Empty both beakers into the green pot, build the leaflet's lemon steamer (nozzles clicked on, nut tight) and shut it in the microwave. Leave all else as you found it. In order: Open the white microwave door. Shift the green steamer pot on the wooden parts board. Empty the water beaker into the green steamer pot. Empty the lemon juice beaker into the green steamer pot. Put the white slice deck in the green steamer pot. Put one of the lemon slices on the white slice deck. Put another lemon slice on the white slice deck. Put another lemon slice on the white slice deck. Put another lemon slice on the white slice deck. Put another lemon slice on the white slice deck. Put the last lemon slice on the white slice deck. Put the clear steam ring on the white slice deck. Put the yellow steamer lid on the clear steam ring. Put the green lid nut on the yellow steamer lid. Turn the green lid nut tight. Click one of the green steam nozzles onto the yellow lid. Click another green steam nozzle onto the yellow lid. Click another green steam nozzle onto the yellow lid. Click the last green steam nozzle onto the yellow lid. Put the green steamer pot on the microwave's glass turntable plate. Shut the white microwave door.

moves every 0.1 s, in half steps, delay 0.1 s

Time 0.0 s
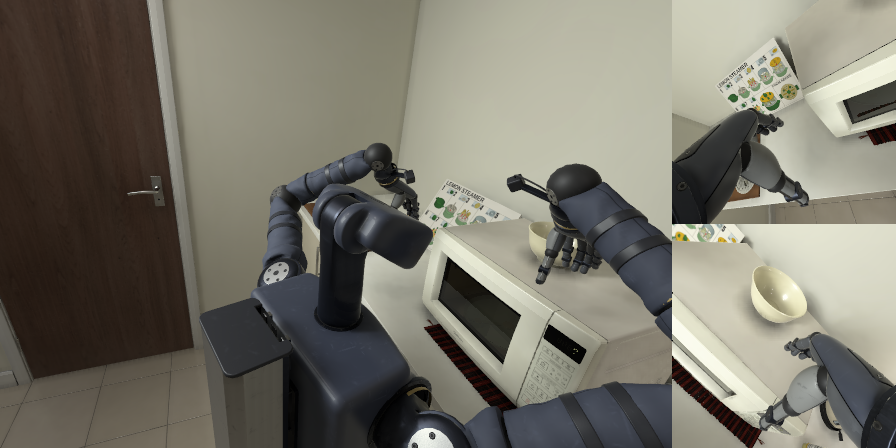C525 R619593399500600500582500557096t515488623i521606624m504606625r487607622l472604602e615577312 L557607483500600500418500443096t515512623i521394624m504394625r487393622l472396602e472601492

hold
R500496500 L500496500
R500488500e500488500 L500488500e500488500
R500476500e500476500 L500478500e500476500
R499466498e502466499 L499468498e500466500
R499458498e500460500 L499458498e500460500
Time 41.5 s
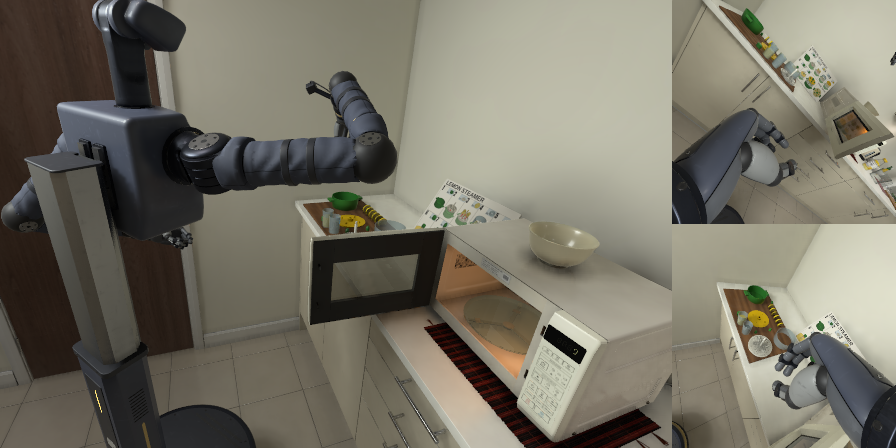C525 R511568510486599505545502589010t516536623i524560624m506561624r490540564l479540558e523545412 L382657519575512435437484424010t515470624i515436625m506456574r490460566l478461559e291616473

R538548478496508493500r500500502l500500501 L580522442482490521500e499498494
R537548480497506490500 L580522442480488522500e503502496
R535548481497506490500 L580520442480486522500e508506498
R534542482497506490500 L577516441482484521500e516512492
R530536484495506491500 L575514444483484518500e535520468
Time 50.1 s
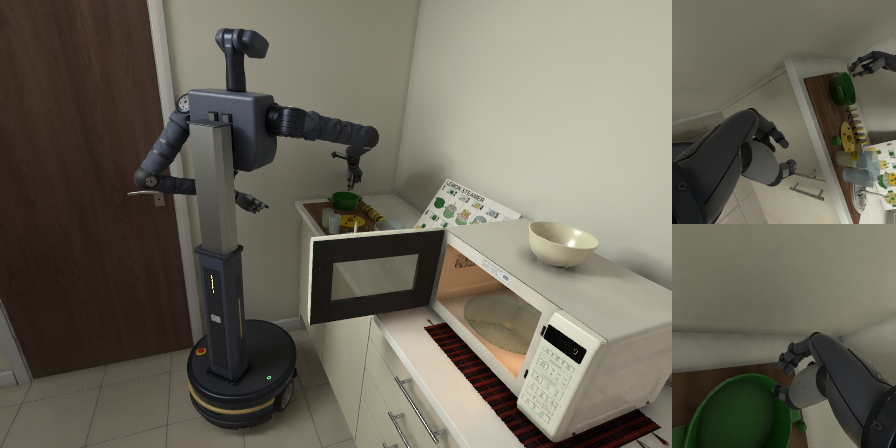C525 R530657702495599484527516595020t515530624i524564626m506564625r490540566l478540559e539573614 L427666638591518464478447418010t515470624i515436625m506456574r490460566l478461559e323621582

R498510496
R498518496
R497526495
R497528495
R498524496
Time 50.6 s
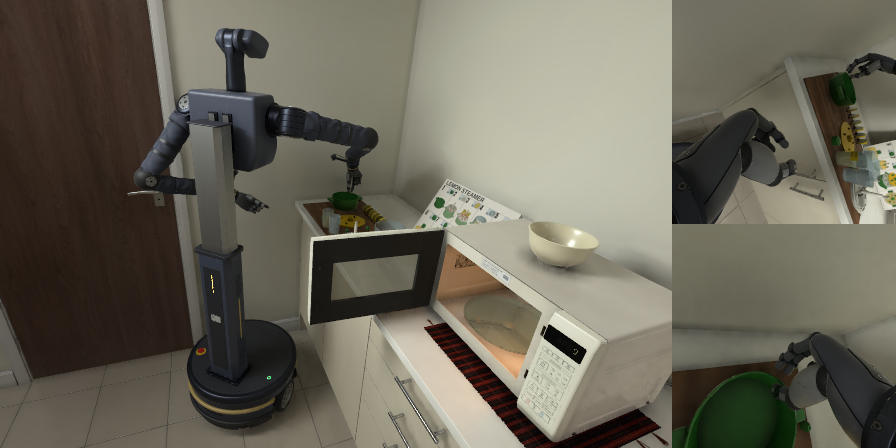C525 R530662701495599484527516595020t515530624i524564626m506564625r490540566l478540559e539575614 L427666639591518464478447418010t515470624i515436625m506456574r490460566l478461559e322621582

R499518498
R499510498
hold
hold
R500500500
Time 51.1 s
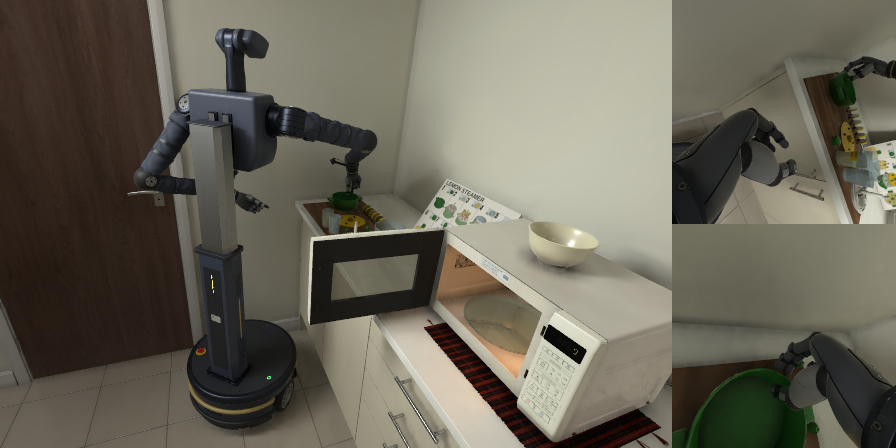C525 R530665701495599484527516595020t515530624i524564626m506564625r490540566l478540559e538577615 L427666639591518464478447418010t515470624i515436625m506456574r490460566l478461559e322621582

hold
Rt500504500i500495500m500497500
Rt500505500m500496500
Rt500505500i500494500
Rt500504500i500494500m500496500
Rt500504500i500494500m500496500
Rt500504500i500494499m500496500
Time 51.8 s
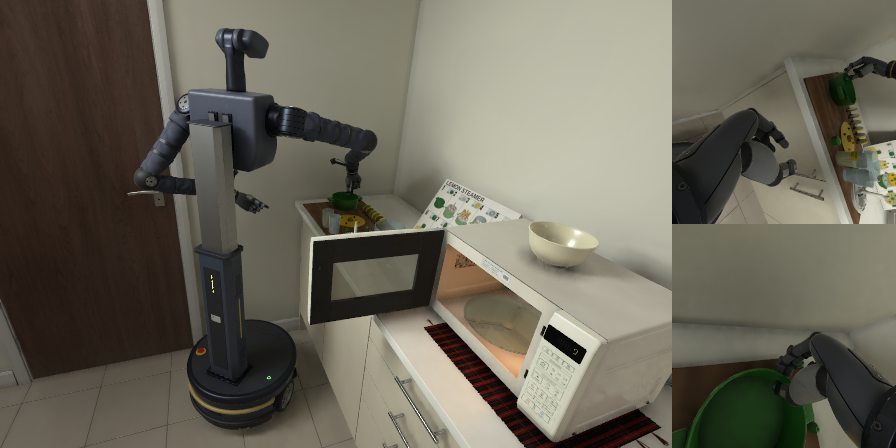C525 R530665701495599484527516595009t515535624i524558626m506560625r490540566l478540559e538577614 L427666638591518464478447418010t515470624i515436625m506456574r490460566l478461559e322621582

Rt500504500i500494499m500496500
Rt500504500i500499499m500496500
Rt499500500m500496500
Ri499500500m500496501
Rt500509497i498495499m500498499
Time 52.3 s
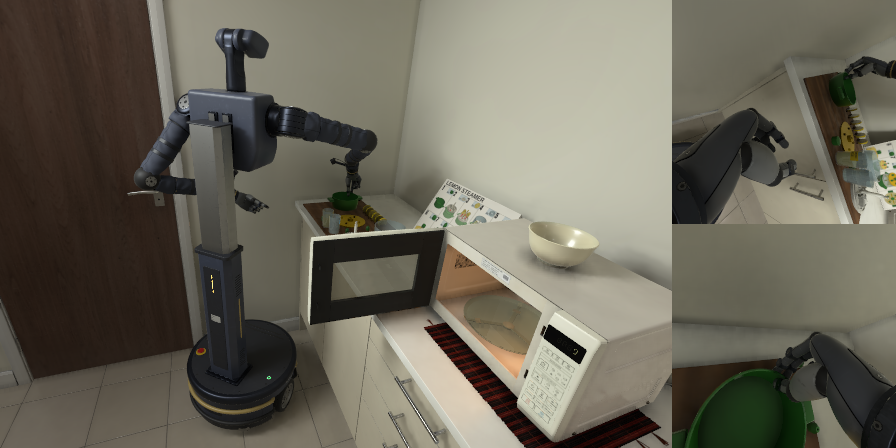C525 R530665701495599484527516595001t515538625i524554625m506554625r490540566l478540559e538577614 L427666639591518464478447418010t515470624i515436625m506456574r490460566l478461559e322621582

Rt503523491i497488496m500492495r500501498l501500498
Rt503528488i497486494m499490493r500500497
Rr500500497l501500497
Rt503527488i496486494m499489494r500500497
R500492500t503527487r500500497l500500498
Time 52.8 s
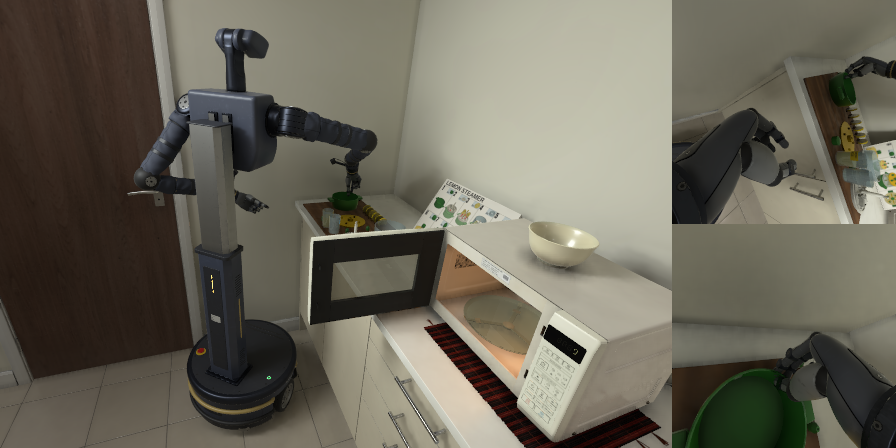C525 R530665701495599484527516595000t515541624i524553625m506552624r490540564l479540557e538577614 L427666638591518464478447418010t515470624i515436625m506456574r490460566l478461559e322621582

R500482500t503528487i496485494r500500497l500500498
R499468498t503528486i498484492m498489493r500500497l500501498
R497460495499504498500l500501498
R492466486499516498500t504531485i499483492m498488493r500501497l500501498
R489478474498530501500t505534482i497483492m499486492l500501498
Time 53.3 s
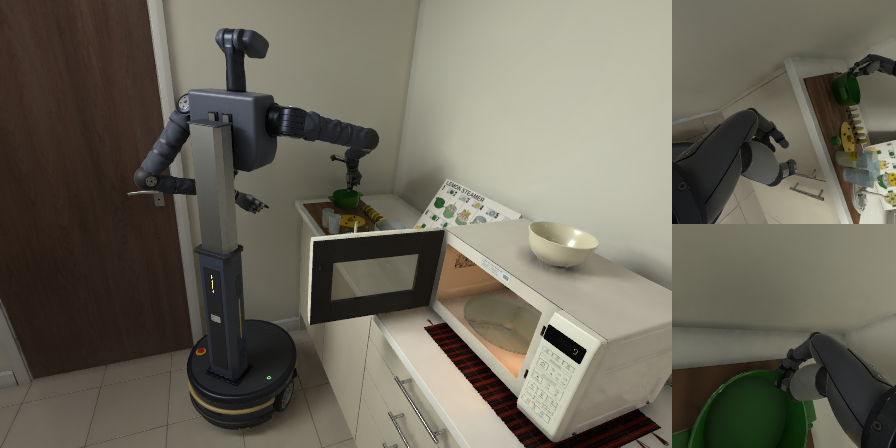C525 R529658700496599485529516594000t514541624i522552625m506553624r490540559l479541553e540573612 L427666639591518464478447418010t515470624i515436625m506456574r490460566l478461559e322621582

R484490466498540501500t506536480i498482491m498484491l500501498e508494485
R481498460500548500500r500501499e506498486
R479502457500552500500i494485493e503506489
R479502457500552500500i496484492r499501499e502508492
R479500457498552501500e502504495
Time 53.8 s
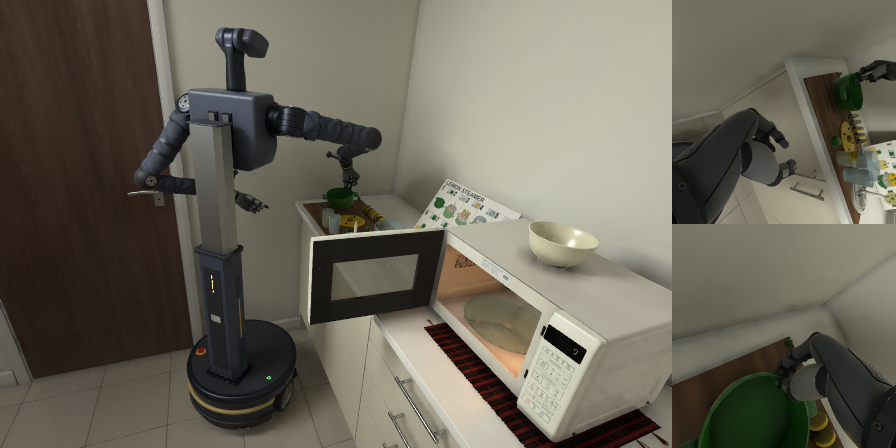C525 R525657691490599487561516577000t513541624i523551625m506553624r490541557l478542551e542573608 L427666638591518464478447418010t515470624i515436625m506456574r490460566l478461559e322621582

R479502457498552501500i494487494r499501499
R479502457498552501500
R476502456498552501500
R476502456498552501500t507537480r500501500
R477502458498552501500
